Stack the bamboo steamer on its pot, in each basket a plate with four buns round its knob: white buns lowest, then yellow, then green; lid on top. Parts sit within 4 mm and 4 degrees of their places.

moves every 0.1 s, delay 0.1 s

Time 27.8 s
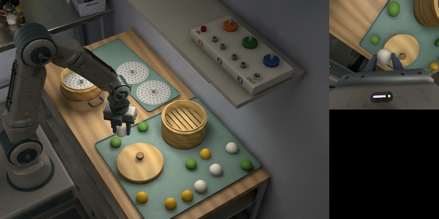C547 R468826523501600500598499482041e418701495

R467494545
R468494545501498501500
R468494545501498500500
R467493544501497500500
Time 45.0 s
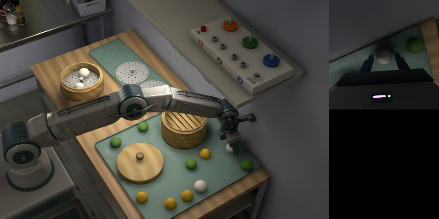C547 R577854527522597506527500404062e482770508

hold
hold
R499500500500500500478
R500500500
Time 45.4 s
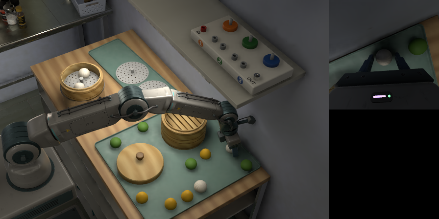C547 R577856527522597506527500404062e482772508

hold
hold
hold
hold
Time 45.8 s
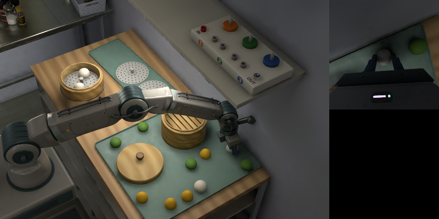C547 R577856527522597506527500404042e482772508

R499489500
R498476501
R493460503
R487453506
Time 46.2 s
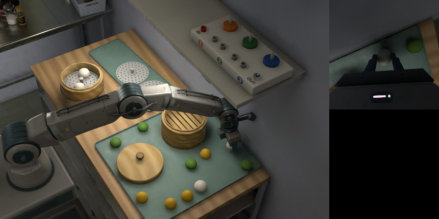C547 R576850527522597506527500404041e481769508

R478451511
R469456516500501500500
R461463520500502500500
R457469522500503501500
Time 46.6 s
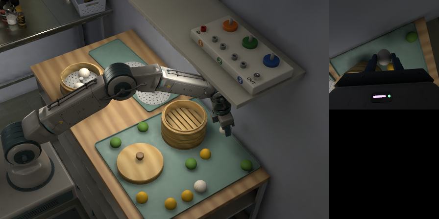C547 R566831532522597506526500403041e473749510

R454476523500504501500
R452481523500504500500
R450485524500504500500e460468516
R450487525500504501500e461473515
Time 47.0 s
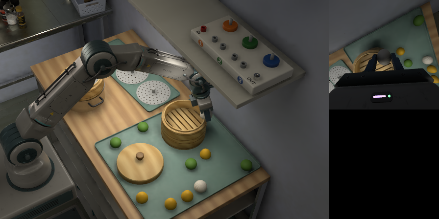C547 R547821541523597505521500402041e457731515

R449491526500504501500
R449493525499504501500
R449495525499504501500
R449497525500504500500
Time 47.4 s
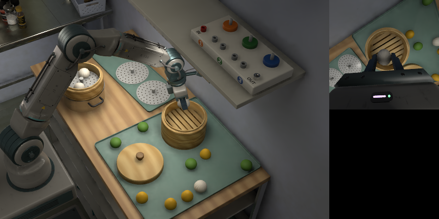C547 R525817551522597503515500401041e441720521

R449498525500504500500
R449499525500504501500
R449500526500504501500
R449501525500504500500
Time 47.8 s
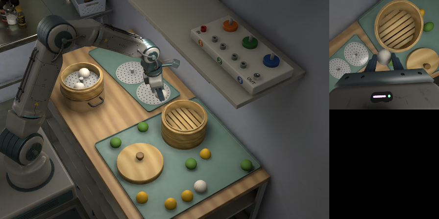C547 R504817562522597502509500400041e427714523

R448500525500504500500
R448500525500504501500
R449500525499504501500
R449500525499504501500
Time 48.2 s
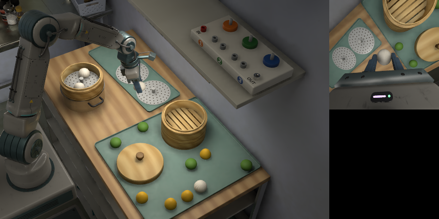C547 R482817572523597501503501400041e414710525

R448500525500504500500
R448501525500504500500
R448501525500504500500
R449501525500503501500
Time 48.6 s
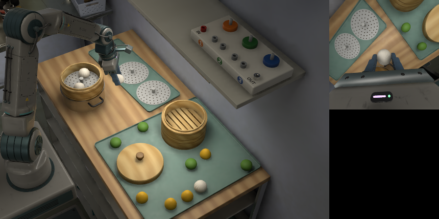C547 R461817582523597499497500400041e402709527

R449501525500503501500
R451503524500503500500
R460509520500502500500
R471513514
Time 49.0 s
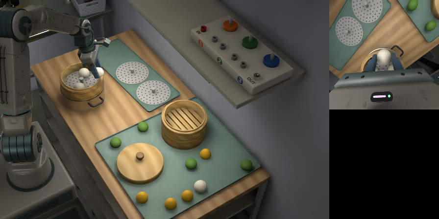C547 R440818592523597498493500400041e393710529

R486509507
hold
R500500500
hold
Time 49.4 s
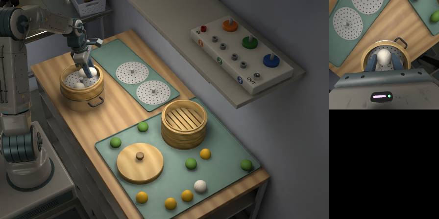C547 R434821595523597498493500400041e389712532

R500502500
R501515499500501500500e497506509
R502528499
R501531500500500500500
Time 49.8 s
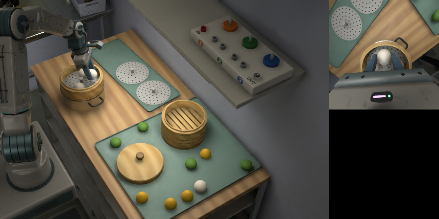C547 R435825595523597498492500400041e389713533

R500525500
R500515499
R500506500500500500516
hold
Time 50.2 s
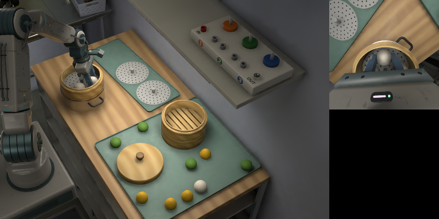C547 R435834595523597498492500400047e389717539

hold
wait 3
R501484499
R503469497
R511464487
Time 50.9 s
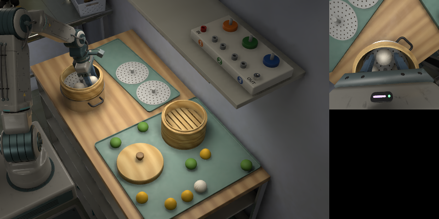C547 R435832595523597498492500400057e389716538

R522471476
R532482466500500501500
R538491460500500502505
R540498458500500502500
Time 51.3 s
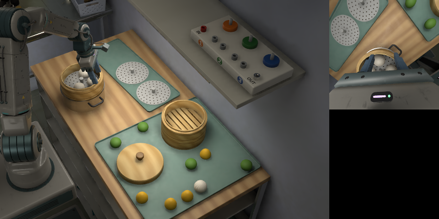C547 R443820586522598499492500400057e393709527

R540502458500500502500
R539505458500500502500
R539507458500500503500
R539509458500500503500
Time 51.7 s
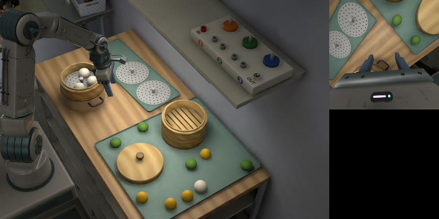C547 R459820569519598499492500400062e402706520

R540510458500500502500
R540510458500500502500
R539510459500500502500
R539510459500500502500
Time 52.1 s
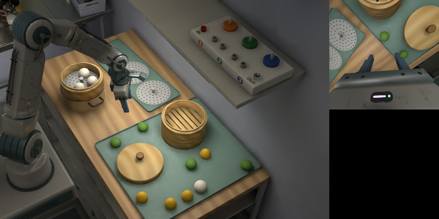C547 R476824552515599499492500400062e413706517

R539511458500500502500
R539511458501500503500
R539511458
R539511459500501502500
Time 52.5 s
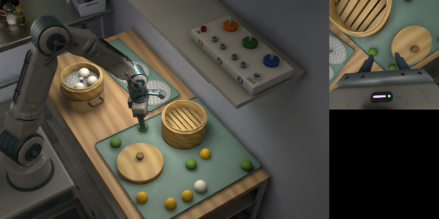C547 R492829534511599499493500400062e426709514

R539511459500500502500
R539511459500500503500
R539510458
R539510458500500502500e534519488
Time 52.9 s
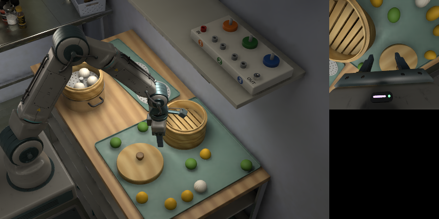C547 R509834517507600500492500400062e441715510

R539510459500500502500
R539511458500500502500
R539511458501500502500
R538512459501500502500
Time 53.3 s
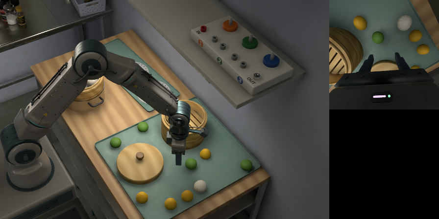C547 R525838500503600500492500400062e455724504

R537514460500500502500
R530517468
R521518477
R510512489
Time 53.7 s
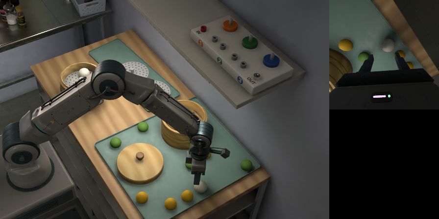C547 R541844484500600500492500400062e468735496

hold
hold
hold
R501510500
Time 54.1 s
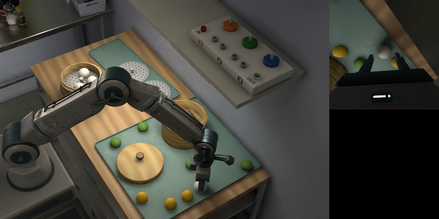C547 R543847481500600500492500400062e471739494

R501520500
R500524500
R500519500
R500511500
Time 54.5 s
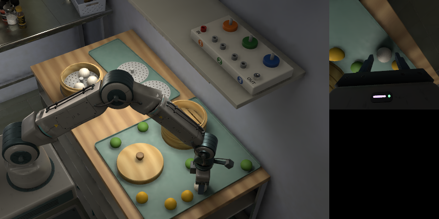C547 R543853482500600500492500400062e473742494

R500504500
hold
hold
hold
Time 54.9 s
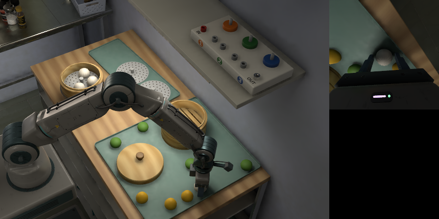C547 R543856482500600500492500400062e474744494

R500500500500500500478
hold
hold
hold
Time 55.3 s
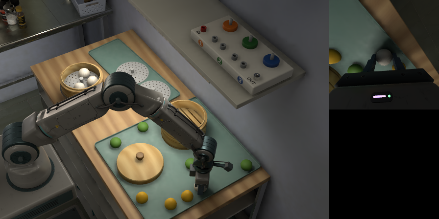C547 R543856482500600500492500400045e474744494

hold
hold
hold
R499489501
R495478505
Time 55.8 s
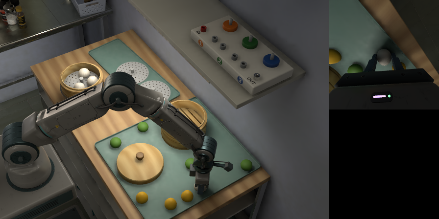C547 R543856482500600500492500400041e474744494

R483470516
R470470527
R462474534
R459479537500500501500
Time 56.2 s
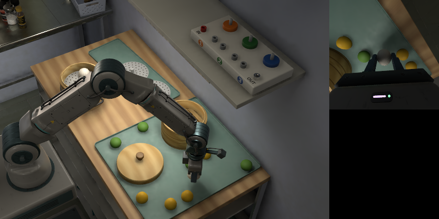C547 R535844489501600500492500400041e467734497

R457484538
R457487539
R456489539
R456489539e466480518
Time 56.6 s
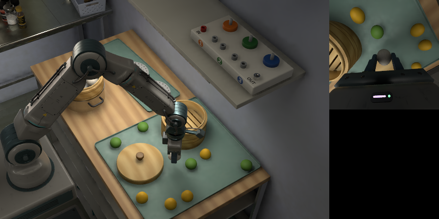C547 R517838505500600500492500400041e453721504

R456489539
R457490539
R457490538
R457490538
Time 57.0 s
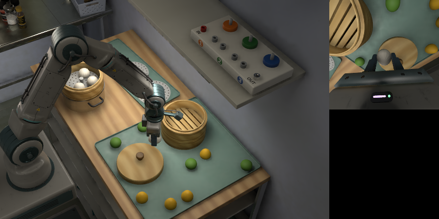C547 R498834521501600500492500400041e438713510

R456490539
R456490539
R456490539
R456490539500500501500
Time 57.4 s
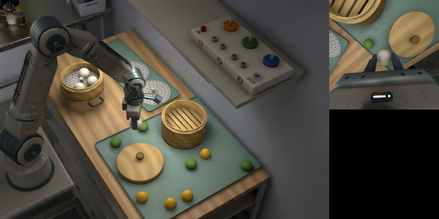C547 R480829537501600500492500400041e425708513

R456490539
R457489539
R457489539
R457490539
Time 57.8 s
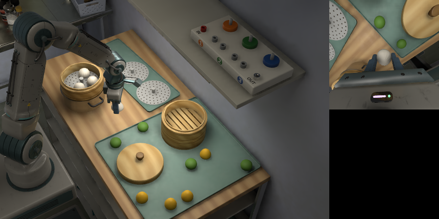C547 R462825553500600500492500400041e413705514

R456490539
R456490539
R456490539
R457490539
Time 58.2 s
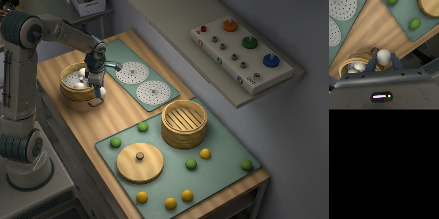C547 R443821569501600500492500400041e405704515

R456491539
R456492538
R456495539500500501500
R458499538e483510520
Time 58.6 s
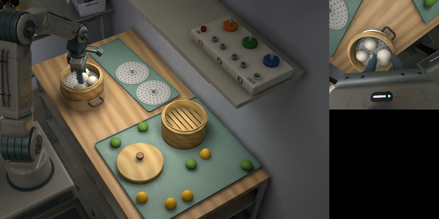C547 R425817585501600500492500400041e398705519

R467508530
R477514520
R490511509
R497504503
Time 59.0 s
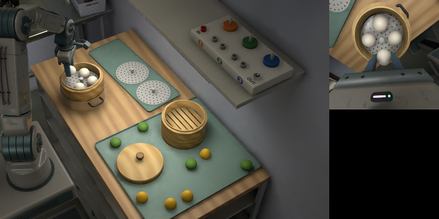C547 R412821596500600500492500400041e392709528

hold
hold
R501515500
R501530501
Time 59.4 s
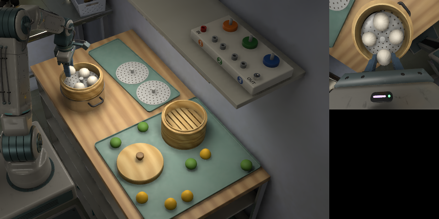C547 R412822597500600500492500400041e392710528

R500534501
R500526501
R500514499
R501506499500500500516
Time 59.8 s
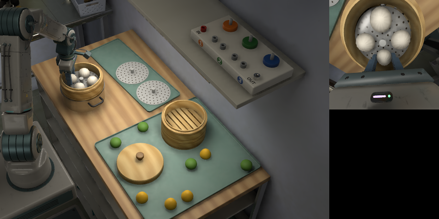C547 R412834597500600500492500400041e393714535

hold
hold
R500499500
hold
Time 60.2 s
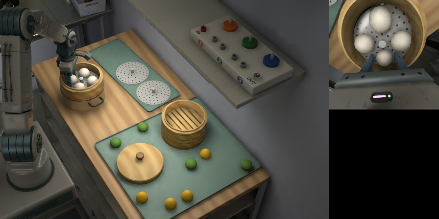C547 R412835597500600500492500400057e393715536

hold
hold
R500486500
R502472499
R514468494500499500500
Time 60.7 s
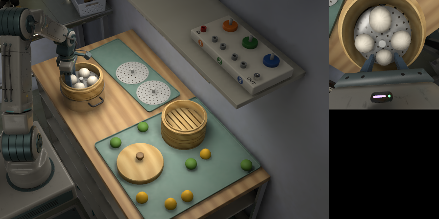C547 R412833597500600500492500400057e393714535

R529473488500497500500
R542482484500491500500
R549489481500486500477
R552495480500483500500
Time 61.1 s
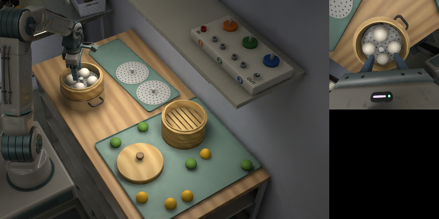C547 R422822593500600500498500400057e397709527

R553498480500483500500
R553500480500483499500
R552501480500483499500
R552502480500482499500
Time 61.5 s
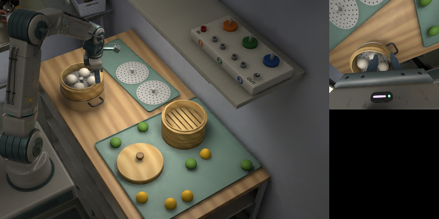C547 R444820585500600500522500402034e407709524

R553503480500482500500
R553503480500483500500
R553503480500483499500
R552503480500482499500
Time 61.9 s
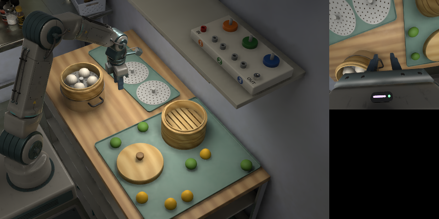C547 R466821577499600500546500411034e418711524

R552502480500482500500
R552503480500483500500
R553503479500483499500
R552504480500483499500
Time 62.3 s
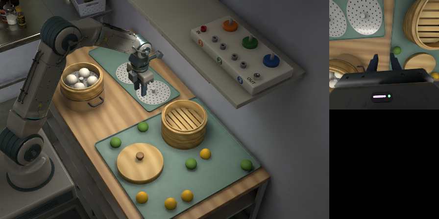C547 R488822569499600500567500426034e431715522

R550506481500484499500
R541511485501489500500
R529513489501494500500
R515509494
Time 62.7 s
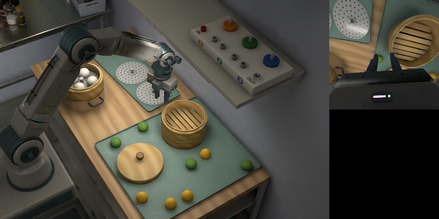C547 R508825561500600500581500442034e444722520

hold
R499500500
R499500500
R500502500
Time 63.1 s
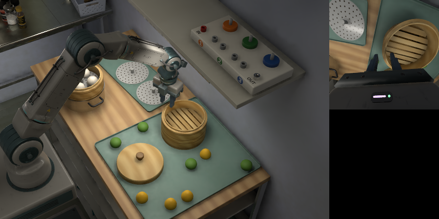C547 R512828560500600501582501443034e447724520

R500511501
R499521500
R500524500
R500520500500500500481
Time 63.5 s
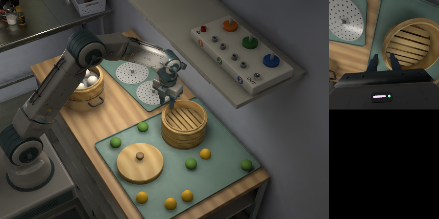C547 R512832560500600500582500443034e448726521

R500512500
R500506500
R500501500
hold
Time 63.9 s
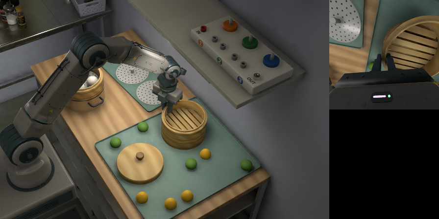C547 R512838560500600500582500443015e450729522

R500499500500500500485
R500500500
hold
hold
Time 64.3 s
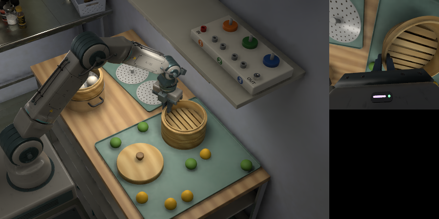C547 R512838560500600500582500443011e450729522

R500490500
R498479500
R491470503
R480469507e477481500
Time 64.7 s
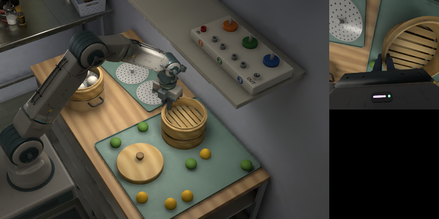C547 R511833560500600501582501443011e449727521

R466473513
R455478517
R449483518
R448486519
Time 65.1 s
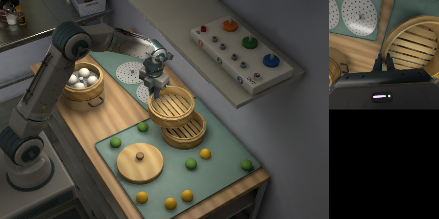C547 R496822566500600501582500443011e438718521

R448488519
R448488519
R448488519
R447488519499500500500
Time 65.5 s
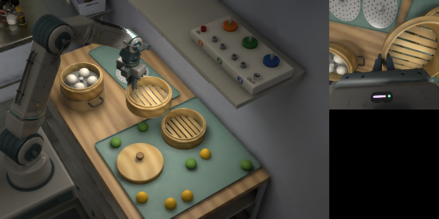C547 R474817573500600501582500443011e425711519

R447488519
R448488519
R448489519
R449492518
